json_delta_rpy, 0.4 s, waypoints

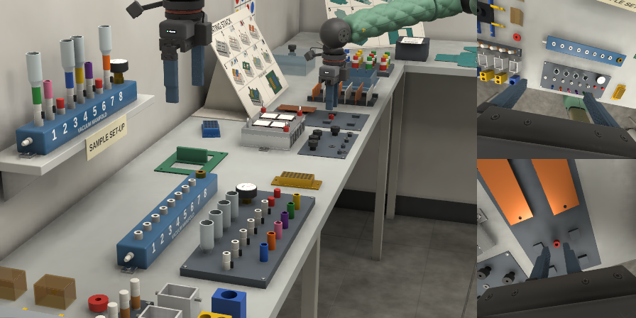R 621 -410 45, 0 0 -100, -16 -99 0, 26. L 693 555 329, 0 0 -100, 0 -100 0, 110. Base. Camera 195 1803 678, 29 -90 -34, -95 -31 0

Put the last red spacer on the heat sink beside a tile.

{"right": {"position": {"x": -0.1, "y": 0.3, "z": -30.4}, "rotation": {"roll": 0.0, "pitch": 0.1, "yaw": 0.0}}, "left": {"position": {"x": -0.1, "y": 0.0, "z": 0.0}, "rotation": {"roll": 0.0, "pitch": -0.1, "yaw": 0.0}}}
